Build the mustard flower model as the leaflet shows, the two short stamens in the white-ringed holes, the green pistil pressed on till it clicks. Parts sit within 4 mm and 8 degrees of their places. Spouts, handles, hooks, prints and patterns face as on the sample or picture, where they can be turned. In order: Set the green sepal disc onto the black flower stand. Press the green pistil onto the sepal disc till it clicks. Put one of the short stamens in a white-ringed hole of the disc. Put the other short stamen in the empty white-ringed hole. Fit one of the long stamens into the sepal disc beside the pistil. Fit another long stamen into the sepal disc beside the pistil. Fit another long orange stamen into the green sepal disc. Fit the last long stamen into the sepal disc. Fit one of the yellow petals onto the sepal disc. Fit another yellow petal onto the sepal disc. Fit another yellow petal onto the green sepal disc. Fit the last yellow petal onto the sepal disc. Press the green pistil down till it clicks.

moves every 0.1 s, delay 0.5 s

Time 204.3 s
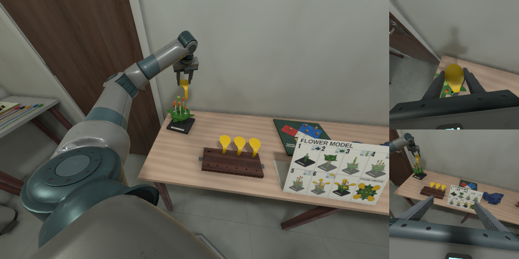C545 R619513231503562578600498497128e630533122 L481591446485588545595500531058e426562370 E539544

L493568503
L498565500
L499554499
L500541498e496511497
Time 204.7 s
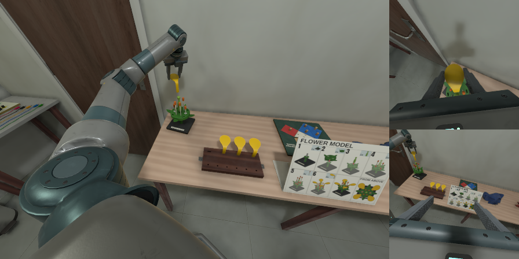C545 R619513231503562578600498497128e630533123 L465589457478587544590500544058e425560370 E539544

L500525498e499507499
hold
hold
hold
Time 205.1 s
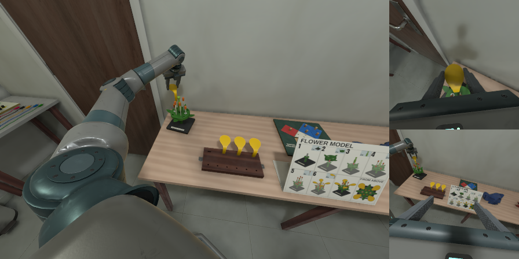C545 R619513231503562578600498497128e630533122 L461610460476587544588500547058e422568368 E539544

hold
hold
hold
hold
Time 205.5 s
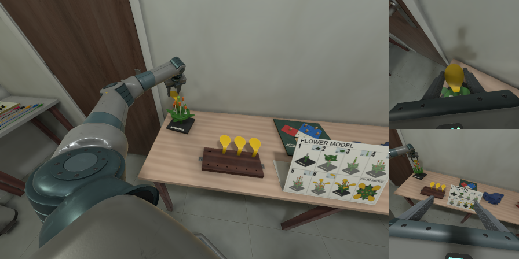C545 R619512231503562578600498497128e630533122 L461620460476587544588500547058e421571367 E539544

hold
hold
L500498498
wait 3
L499499499499500499500
hold
L499500500498499498500
L499501500
L499503500
L499506499
L500510499500501500500
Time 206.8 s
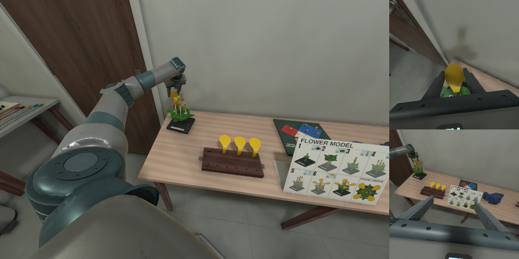C545 R619512231503562578600498497128e630533122 L461621459477587544588500547058e421571367 E539544

L501513500500502500500
L502515499
L502516497499502500500
L502512497
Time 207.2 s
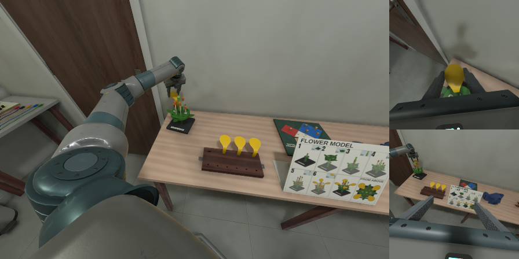C545 R619512231503562578600498497128e630533122 L461621460478588542588500548058e421572367 E539544

hold
hold
L501501498
hold
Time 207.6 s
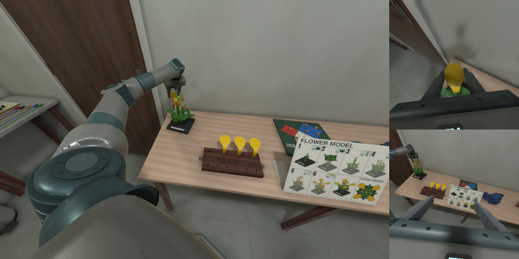C545 R619512231503562578600498497128e630533123 L461624460478588543589499546058e421573367 E539544

hold
L501500499499500500497
L501500499499500500508
hold
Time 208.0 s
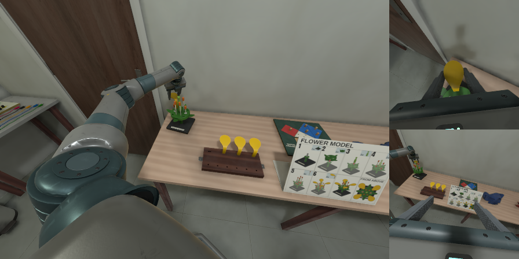C545 R619512231503562578600498497128e630533122 L462626460478588543589500546058e421573366 E539544

hold
L500500498500500499508
hold
hold
hold
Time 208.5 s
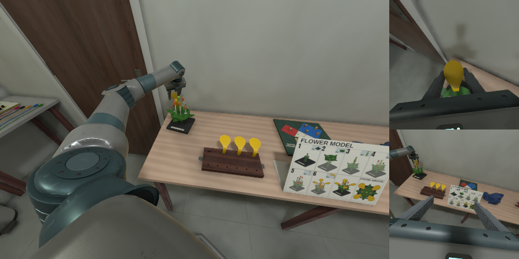C545 R619512231503562578600498497128e630533122 L462627460478588542589500546057e421573367 E539544

L501500498500500500500
hold
hold
L500500498500500500519
hold
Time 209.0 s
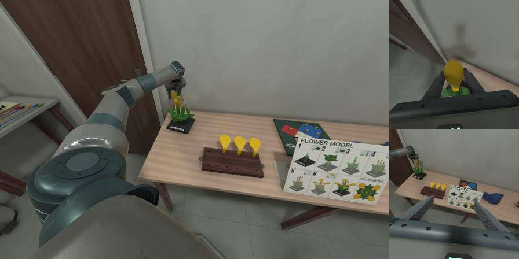C545 R619512231503562578600498497128e630533122 L462626460479588542589500546057e421573367 E539544

hold
hold
hold
hold
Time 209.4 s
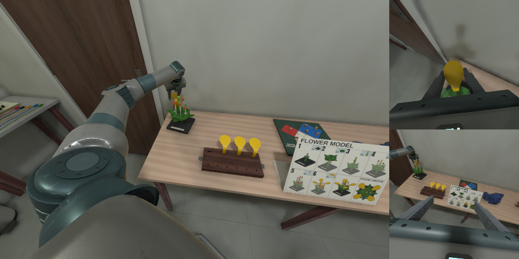C545 R619512231503562578600498497128e630533122 L462627460478588542589500545068e421573367 E539544

L500497499
L501490497
L502480494500502499500
L502473489500511499500
L501471483500522498500
L500473479500532498500
L500476477500538498500
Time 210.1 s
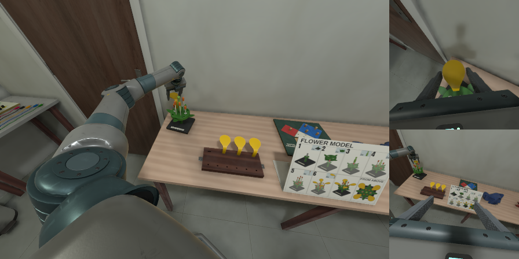C545 R619512231503562578600498497128e630533122 L462627460478588542589500546076e421573366 E539544

L500479480500541497500
L501482484500542497500
L501485492500542497500
L502487499500542497500
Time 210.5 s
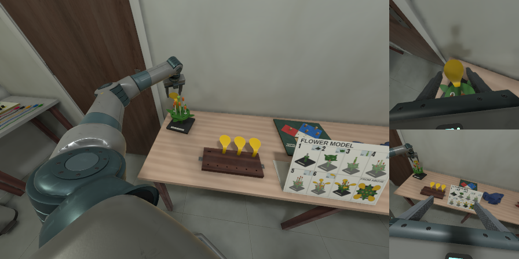C545 R619512231503562578600498497128e629533122 L462619456485588545594499533076e416571365 E539544

L501490508500542497500
L502493516500542496500
L501495523501542496500
L501498526501541497500
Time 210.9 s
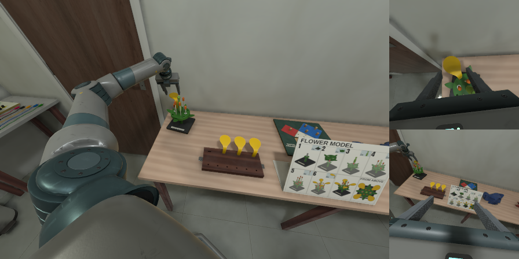C545 R619512231503562578600498497128e630533123 L463613451508588546599497490076e402566358 E539544

L501505523501540497500
L501513517501537498500
L501521510501529498500
L501525503502519499500
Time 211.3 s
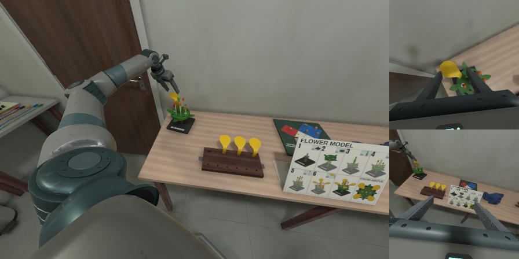C545 R619512231503562578600498497128e630533123 L463610454530588537585493448076e399565357 E539544

L500521499501510500500
hold
hold
hold
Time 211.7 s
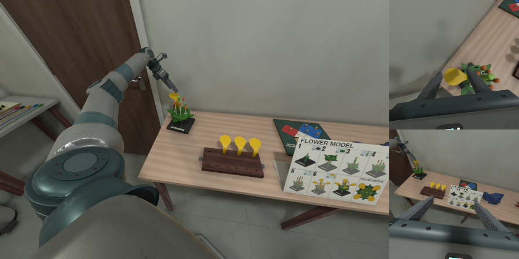C545 R619512231503562578600498497128e630533122 L464612461546587521555491417076e412567364 E539544

hold
hold
hold
hold
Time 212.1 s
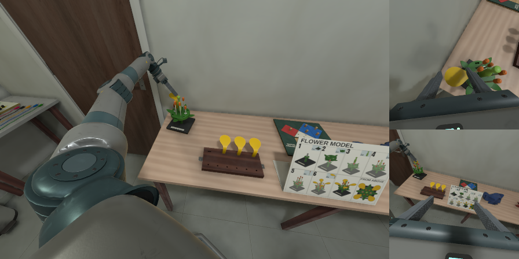C545 R619512231503562578600498497128e630533122 L464619461549586515544491411076e420568367 E539544

L498500499500500500492
L498501499
L499502498
L500502497500500500494
L501501495
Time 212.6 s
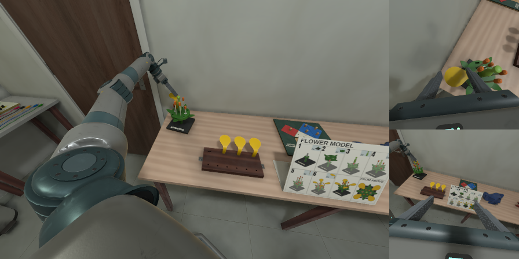C545 R619512231503562578600498497128e630533122 L464619461548586515544491411076e420568367 E539544

L503501493
L504503493
L504506494
L502509495
